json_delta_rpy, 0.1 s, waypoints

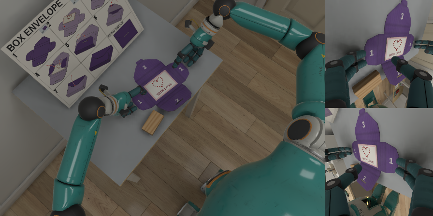R 522 -249 851, 5 68 -73, -6 -73 -68, 72, tips 0 -45 145, 12 44 147, -12 44 146. L 537 -39 842, -4 -60 -80, -6 -80 60, 53, tips 0 36 145, 12 -35 146, -12 -34 146. Base. Camera 258 115 1748, 21 -21 -96, -70 -71 0

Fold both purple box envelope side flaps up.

{"right": {"position": {"x": -0.5, "y": 0.4, "z": -10.2}, "rotation": {"roll": 0.2, "pitch": -0.3, "yaw": 0.0}, "thumb": {"thumb_x": 0.0, "thumb_y": -0.5, "thumb_z": 0.0}, "index": {"index_x": 0.0, "index_y": 0.4, "index_z": 0.0}, "middle": {"middle_x": 0.0, "middle_y": 0.4, "middle_z": 0.0}}, "left": {"position": {"x": 0.9, "y": -1.3, "z": -10.3}, "rotation": {"roll": 0.4, "pitch": -0.3, "yaw": -0.5}, "thumb": {"thumb_x": 0.0, "thumb_y": 0.1, "thumb_z": 0.1}, "index": {"index_x": 0.0, "index_y": -0.4, "index_z": 0.1}, "middle": {"middle_x": 0.0, "middle_y": -0.4, "middle_z": 0.0}}, "base": {"forward": -0.1, "left": 0.0, "turn_left": 0.0}}
